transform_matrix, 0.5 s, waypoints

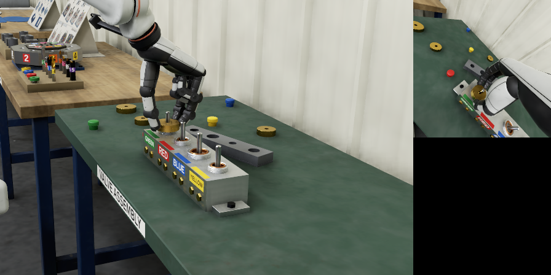R 429 -365 939, 0 1 -100, 100 -7 0, 43, tips 22 32 176, 34 98 178, 9 96 178, -14 60 80, -31 59 72. Base. Camera -371 -1202 1275, 71 64 -31, 68 -73 3
matrix: 0.075 0.997 -0.004 0.429 0.997 -0.075 0.008 -0.365 0.008 -0.005 -1.000 0.939; gripper: 0.043; thumb: 0.022 0.032 0.176; index: 0.034 0.098 0.178; middle: 0.009 0.096 0.178; ring: -0.014 0.060 0.080; little: -0.031 0.059 0.072
base: 0.000 0.000 0.000

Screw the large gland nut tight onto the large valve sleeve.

matrix: 0.089 0.996 -0.005 0.430 0.996 -0.089 0.000 -0.365 0.000 -0.005 -1.000 0.937; gripper: 0.028; thumb: 0.022 0.048 0.173; index: 0.033 0.090 0.176; middle: 0.009 0.089 0.175; ring: -0.014 0.060 0.079; little: -0.030 0.059 0.072
